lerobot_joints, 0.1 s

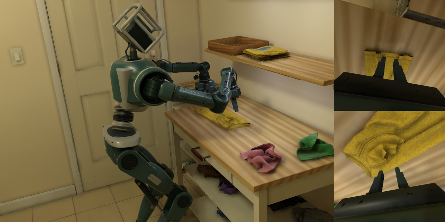R joints 67 16 -63 80 53 -103 72, 549 -87 855, 16 -7 -98, 34 94 -2, 32. L joints 75 38 -78 92 78 -93 -38, 496 180 843, 1 1 -100, 100 -1 1, 22. Torso joints 328. Base. Camera -390 -1686 1524, 30 89 -33, 93 -35 -9
{"right_j1.pos": 66.8, "right_j2.pos": 16.4, "right_j3.pos": -62.5, "right_j4.pos": 79.9, "right_j5.pos": 53.4, "right_j6.pos": -102.6, "right_j7.pos": 71.9, "right_grip.pos": 29, "left_j1.pos": 74.7, "left_j2.pos": 38.3, "left_j3.pos": -77.9, "left_j4.pos": 92.5, "left_j5.pos": 77.7, "left_j6.pos": -93.0, "left_j7.pos": -37.8, "left_grip.pos": 20, "t1.pos": 328.3, "forward.pos": 0.0, "left.pos": 0.0, "turn_left.pos": 0.0}

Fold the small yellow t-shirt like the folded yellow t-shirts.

{"right_j1.pos": 66.8, "right_j2.pos": 16.2, "right_j3.pos": -62.7, "right_j4.pos": 79.2, "right_j5.pos": 53.7, "right_j6.pos": -102.2, "right_j7.pos": 70.5, "right_grip.pos": 29, "left_j1.pos": 74.7, "left_j2.pos": 38.3, "left_j3.pos": -77.9, "left_j4.pos": 92.5, "left_j5.pos": 77.8, "left_j6.pos": -93.0, "left_j7.pos": -37.8, "left_grip.pos": 20, "t1.pos": 328.3, "forward.pos": 0.0, "left.pos": 0.0, "turn_left.pos": 0.0}
